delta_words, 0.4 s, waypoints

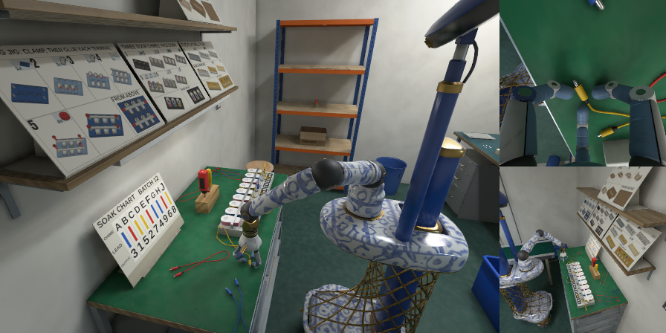R 0 833 815, 0 100 0, -58 0 81, 30, tips 0 -23 133, 20 12 133, -19 11 132. Base. Camera 837, 0 43 90, 100 0 0

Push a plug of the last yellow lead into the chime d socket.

R up 38 close 1t500500499i500500500m500500500 B500500500
